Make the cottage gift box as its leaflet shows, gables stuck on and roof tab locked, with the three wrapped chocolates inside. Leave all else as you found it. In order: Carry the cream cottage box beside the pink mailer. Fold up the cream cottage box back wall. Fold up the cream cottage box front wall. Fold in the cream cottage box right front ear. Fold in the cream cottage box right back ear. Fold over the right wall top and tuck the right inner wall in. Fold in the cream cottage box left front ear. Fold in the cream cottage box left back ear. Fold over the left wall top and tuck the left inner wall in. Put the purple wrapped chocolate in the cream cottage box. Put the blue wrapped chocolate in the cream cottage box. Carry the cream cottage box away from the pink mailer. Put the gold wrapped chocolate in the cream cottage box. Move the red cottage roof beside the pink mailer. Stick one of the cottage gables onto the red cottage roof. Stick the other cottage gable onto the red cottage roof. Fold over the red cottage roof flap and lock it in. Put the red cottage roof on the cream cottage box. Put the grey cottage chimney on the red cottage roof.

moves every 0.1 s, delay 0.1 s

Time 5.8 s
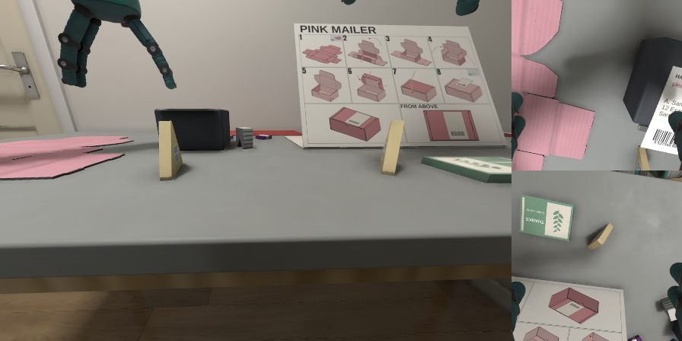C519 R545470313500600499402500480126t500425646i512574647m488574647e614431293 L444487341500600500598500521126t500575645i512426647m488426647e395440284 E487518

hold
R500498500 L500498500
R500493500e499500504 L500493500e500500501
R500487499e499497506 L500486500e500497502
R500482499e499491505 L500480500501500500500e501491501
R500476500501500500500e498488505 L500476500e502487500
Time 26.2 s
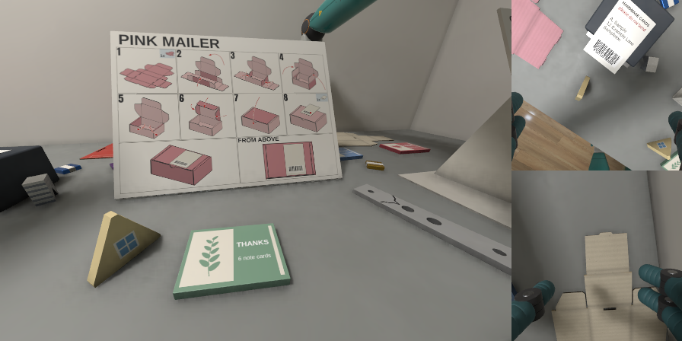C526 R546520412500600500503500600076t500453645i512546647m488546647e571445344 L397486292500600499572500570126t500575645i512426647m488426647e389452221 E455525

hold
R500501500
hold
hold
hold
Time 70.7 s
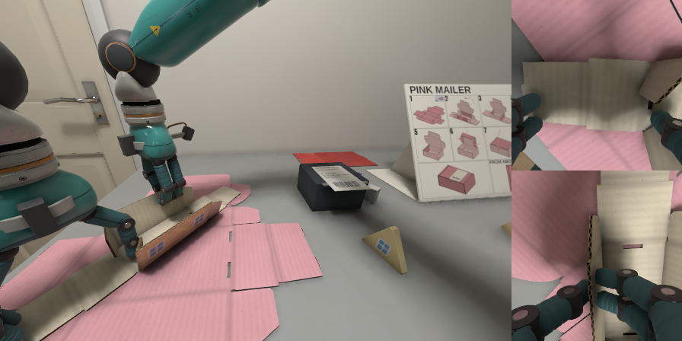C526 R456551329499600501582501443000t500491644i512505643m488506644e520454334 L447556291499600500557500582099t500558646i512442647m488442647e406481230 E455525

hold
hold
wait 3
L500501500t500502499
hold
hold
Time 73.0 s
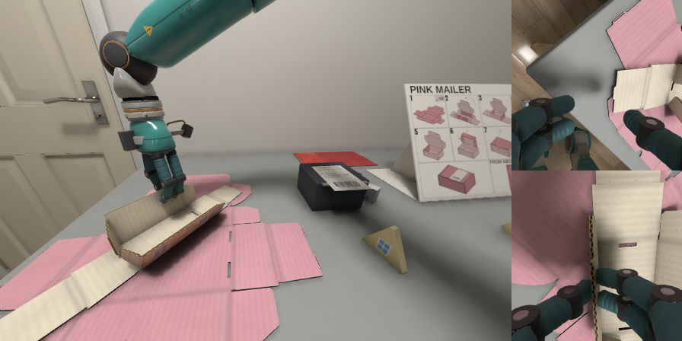C526 R457550330508599491582488444000t500491644i512506644m488506644e519457334 L425549266528588540550452572044t500533645i512472646m488472646e389479174 E455525

R494493508482498488500 L499509498505499496500
R497491507484498494500i500487494m500488494 L500510500504500496500m500496501
R502488506488499502500 L501510503505500496500
R504488507492500505500 L505506507i500499500
R504493505494500504500 L508503509
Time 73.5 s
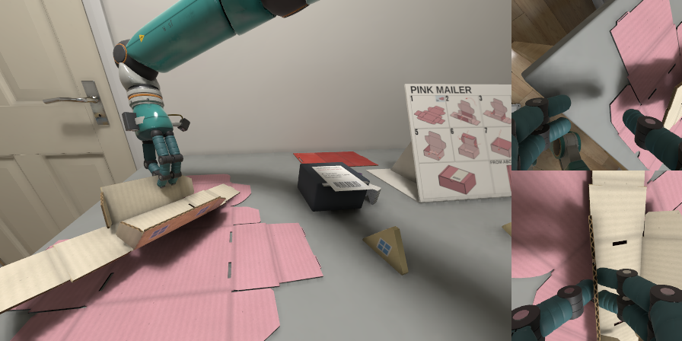C526 R456544334518592464582466453000t500492644i512506644m488506645e512466331 L425554266534581548546442567047t500532646i512469647m488469647e390483168 E455525

R502497502 L508501512
L508501513500500500500
R499503499501500499500 L508499512
R498506497503500498500 L507497509
R497510495506500496500 L506496509499500501500
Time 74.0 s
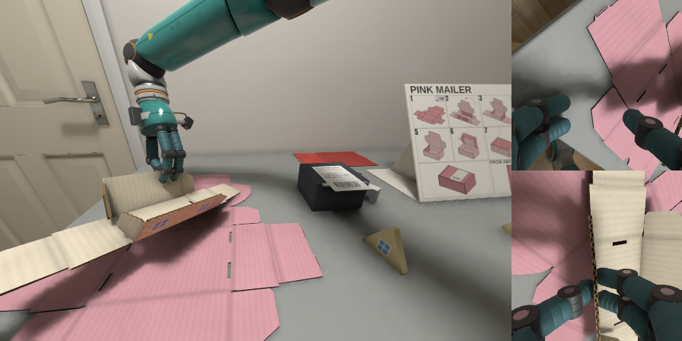C526 R456543334516591462582466454000t500492644i512506644m488506645e514466332 L429553273534581548546441567047t500533646i512468647m488468647e390485174 E455525

R496513493509500495500 L506495509497500502500
R498513492513501500500 L506496508496500502500t500501500
R503511491516502508500 L505496507495500503500
R506509491517502512500e524471510 L505496507495500503500
R506510491515501512500 L506495508494500504500
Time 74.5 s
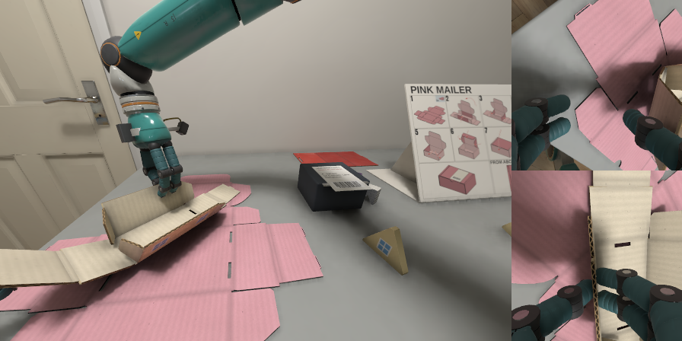C526 R456549331513598484582480446000t500491644i512506644m488506644e515462332 L432551277530585543548447570047t500533646i512468647m488468647e389485181 E455525

R505512492513501510500 L505494509493500505500t500501500
R503511495508501506500 L508490513492500505500
R503507498503500502500 L512486519492500505500e504487538
L515484523492500505500
L515483524492500506500
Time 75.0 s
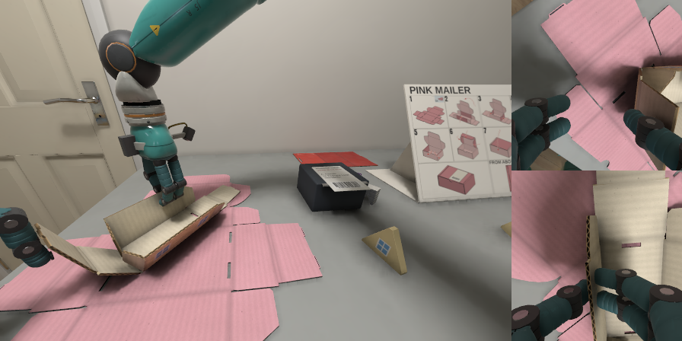C526 R457551329500600500583501444000t500491644i512505644m488505644e520453334 L437546284522592531552462576048t500533646i512468647m488468647e391480197 E455525

L517486526492500506500
L518490529493500505500
L519497530493500505500
L520503530492500505500
L517509525493500505500
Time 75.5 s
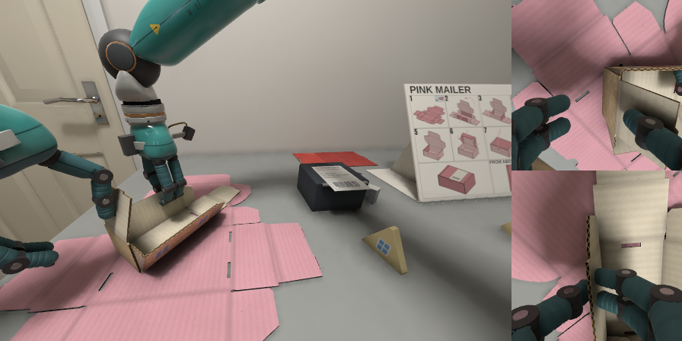C526 R457551329500600500583501444000t500491644i512505643m488505644e520453334 L447541298512598517555479581046t500532645i512468647m488468647e400475221 E455525

L512514519495500504500
L506517512495500503500t500504500
L502516506496500503500
L501511502498500502500
L500504500499500501500
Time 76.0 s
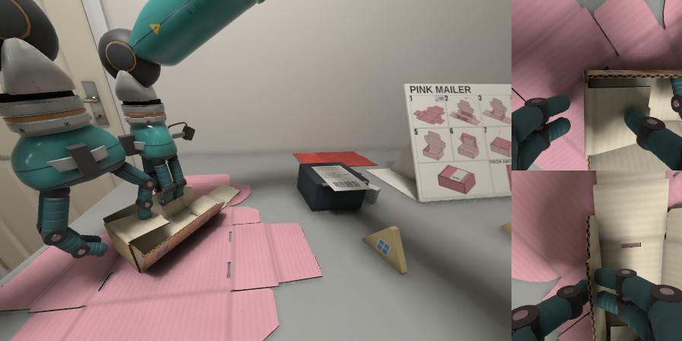C526 R457551329500600500583501444000t500491644i512505643m488505644e520453334 L451548305506600507556491582049t500534645i512468647m488468647e411477236 E455525

hold
Lt500500501
L500501501i500502500m500502500
L502502503499499501500t500496500i500505500m500505500
L506504505497498502500t500495500m500505500
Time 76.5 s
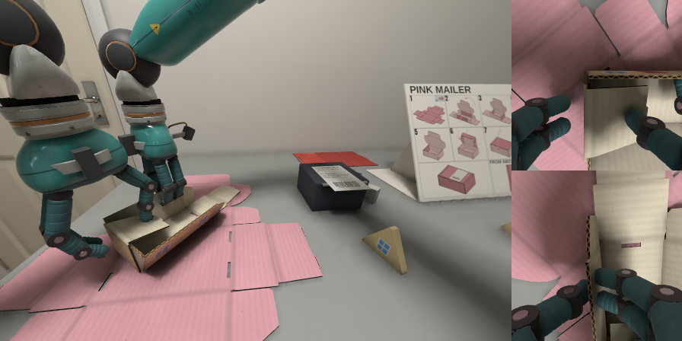C526 R457551329500600500583501444000t500491644i512505644m488505644e520453334 L452549305505600507556491582048t500534646i512469647m488469647e412478236 E455525

L506507504497498502500t500495500i500505500m500505500
L503512501498499502500t500495500i500505500m500505500
R501507499 L499514499498499501500t500495500i500505500m500505500
L499513499498500501500t500495499i500504499m500504499
L499511499498500501500
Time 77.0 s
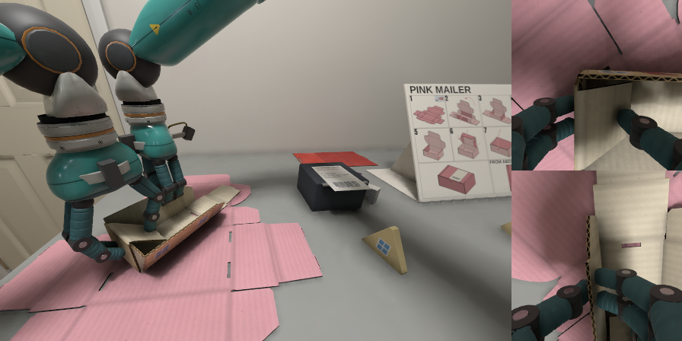C526 R457551329500600500583501444000t500491644i512505644m488506644e520453334 L453554306502600502554497584034t500526645i512476647m488476647e416480240 E455525

L499510499498500501500t500495499i500505499m500506499
L498507499498500501500t500495499i500505499m500506499
L498505499t500495499i500506499m500506499
L499502499t500495499i500506499m500506499
L498501499t500494499i500506499m500506499
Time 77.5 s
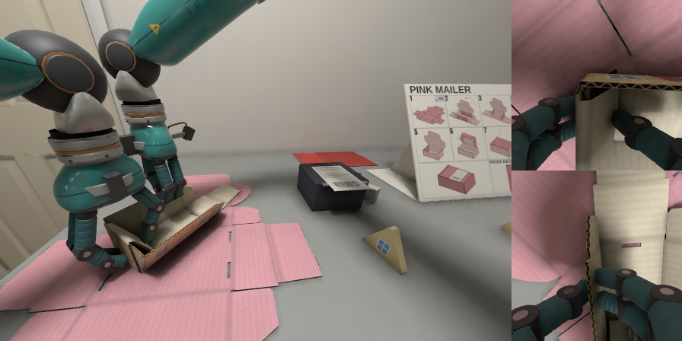C526 R457551329500600500583501444000t500491644i512505644m488506644e520453334 L453557305500600500555500584024t500522644i512480646m488480646e417482241 E455525

L498501498t500493498m500506498
L498502498t500491497i500506498m500507498
L498502498501500499500t500490497i500506498
L498501497503500498500t500489497i500507498m500507498
L498501497503500498500t500488497m500507498
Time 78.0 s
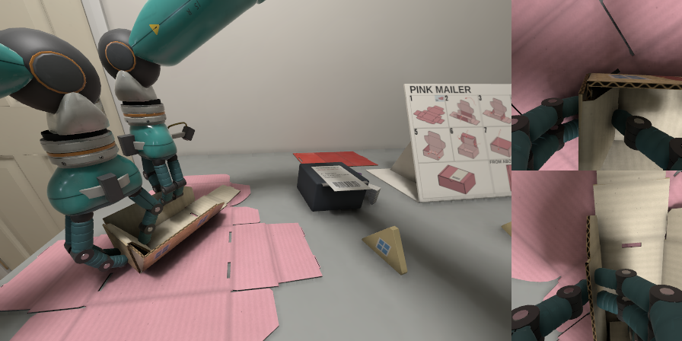C526 R457551329500600500583501444000t500491644i512505644m488506644e520453334 L452557304502600501555498584021t500521644i512483645m488483645e416482240 E455525

L497501497503500498500t500487496m500507498
L498500498502500499500t500486495i500506498
Lt500485495i500507498m500507498
Lt500483494i500508498m500509498
Lt500482493i500509497m500510497
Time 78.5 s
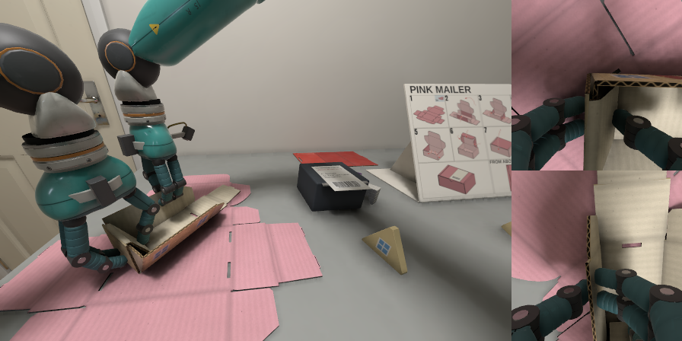C526 R457551329500600500583500444000t500491644i512505644m488506644e520453334 L452557304504600506555493583020t500521645i512484645m488484645e413482237 E455525

Lt500481493i500510497m500511496
Li500511497m500511496
L499501500496500502500t500481492i500512496m500513495
L500500501494500503500i500513495m500514495
Lt500485493i500513495m500514495
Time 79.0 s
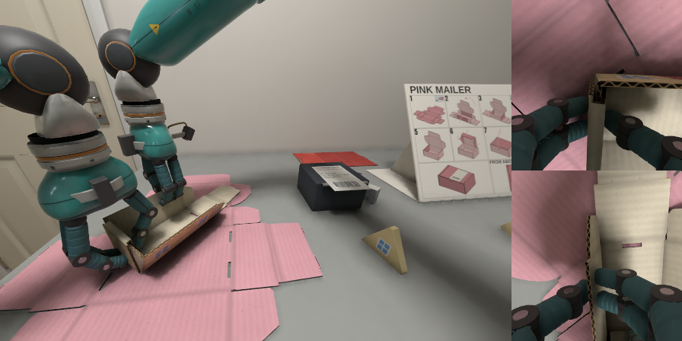C526 R457551329500600500583500444000t500491644i512505644m488505644e520453334 L452558303502600501555498584005t500511642i512488644m488488644e414482238 E455525

Lt500488495i500513495m500514495
hold
Li500514495
Lt500488495i500513495m500513495
L500500502t500495498i500506498m500506498
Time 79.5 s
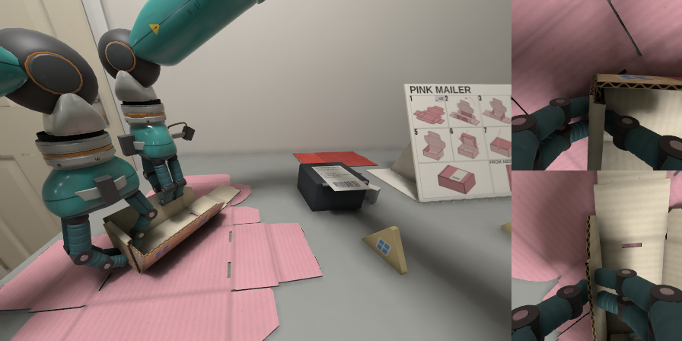C526 R457551329500600500583501444000t500491644i512505644m488506644e520453334 L452557303501600500555500584004t500510642i512489645m488489645e416482239 E455525

L499501501t500501500i500499500m500499500
L499501500t500502500i500498500m500498500
L499500500t500503500i500497500m500497500
L500495501t500503500i500496500m500496500
L500489501t500511501i500489501m500489501
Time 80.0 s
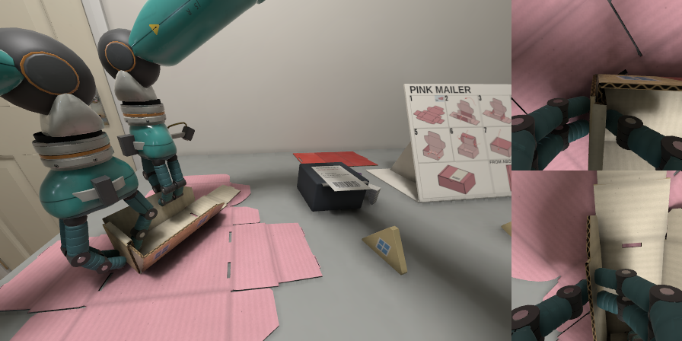C526 R457551329500600500583500444000t500491644i512505644m488506644e520453334 L451557303501600500555500584010t500514643i512486645m488486645e415482239 E455525

L500482500t500514502i500488501m500488501
L500476500i500490501m500490501
L499471501500500501500m500494500
L500469501i500497500
L505478500501487501500t500502500m500498500
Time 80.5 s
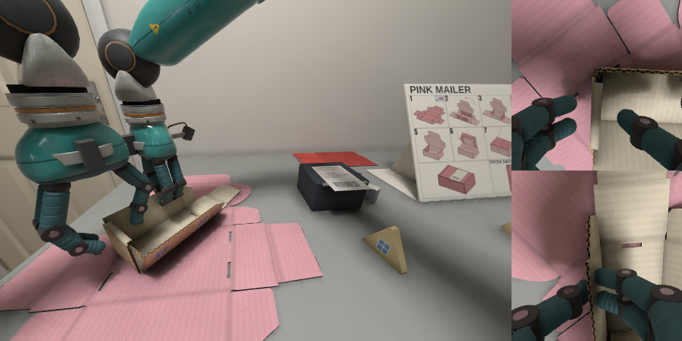C526 R457551329500600500583500444000t500491644i512505644m488506644e520453334 L451545303500600500555500584037t500527645i512474646m488474646e414475239 E455525

L512491499502470503500
L515498499503461504500
L517500499504459503500
L517500499505459503500
L516500499506459503500
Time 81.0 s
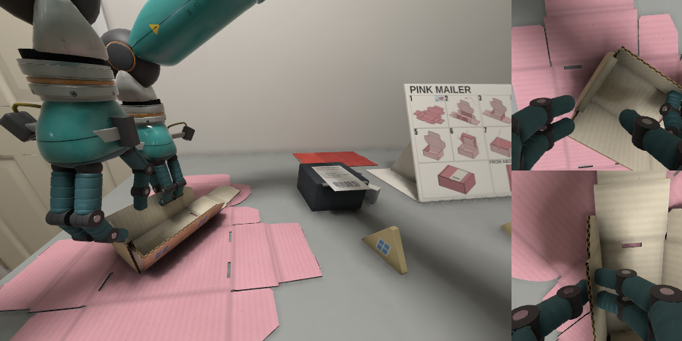C526 R457551329500600500583500444000t500491644i512505644m488506644e520453334 L458540302494600504498496600039t500529645i512473646m488472646e416471241 E455525

L516500499507458502500
L516500499508458501500
L516500499508459501500
L516500499508460501500e511499509
L511500499506471500500e509498506
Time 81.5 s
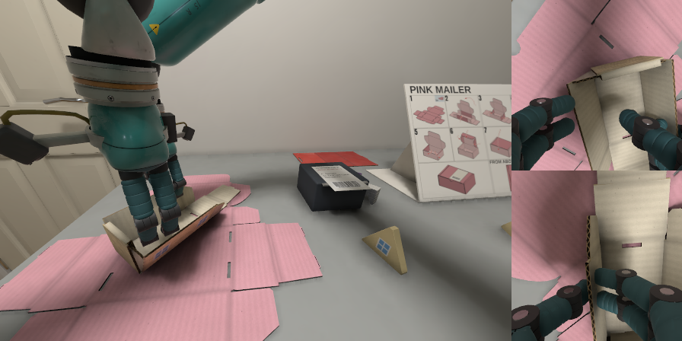C526 R457551329500600500583500444000t500491644i512505644m488506644e520453334 L467540302485598510429482568039t500529645i512473646m488472646e421471244 E455525

L505500500503488500500e503499502
hold
hold
hold
hold
L499505500
